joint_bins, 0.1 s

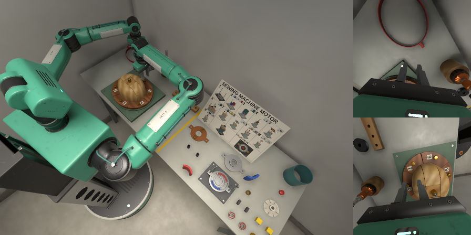R joints 102 10 -97 90 -78 85 -2, 558 56 194, -1 0 -100, -99 17 1, 28. L joints 87 35 -85 70 87 -92 65, 728 264 135, 0 0 -100, 50 -87 0, 25. Torso joints 568. Base. Camera 53 -482 1015, 41 24 -88, 57 -82 4

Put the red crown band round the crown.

125 135 125 125 125 127 119 65 127 125 126 123 128 131 87 59 126 128 128 128
